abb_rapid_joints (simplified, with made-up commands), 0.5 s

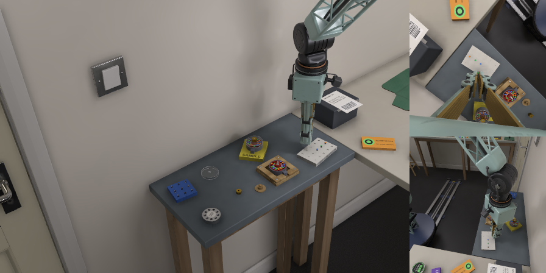R joints 18 57 80 0 43 -52, 911 -280 56, 0 0 -100, -57 82 0, 3. Torso joints 161. Camera 70 636 990, 67 -43 -60, -58 -81 -7
MoveAbsJ [17.6,56.8,80.1,0.0,42.8,-52.4], v10, fine, tool0;
g_MoveTo 3.4;
Set_torso [160.8];

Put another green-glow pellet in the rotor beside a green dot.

MoveAbsJ [11.5,54.7,83.2,0.1,42.1,-43.7], v300, fine, tool0;
g_MoveTo 0.0;
